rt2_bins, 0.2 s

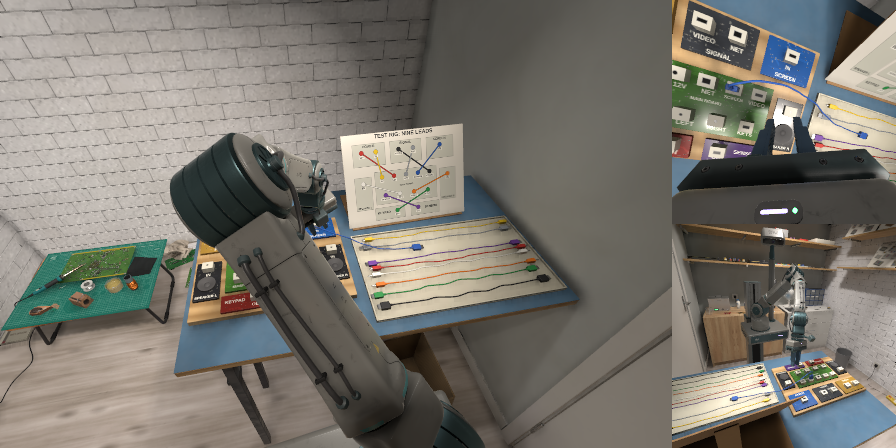R 625 -3 950, 27 -17 -95, 26 -93 24, 26. Base. Head -16 43. Camera 3 127 1548, 71 -20 -68, -28 -96 0

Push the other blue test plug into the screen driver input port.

0 126 108 130 114 148 143 195 128 128 128 128 128
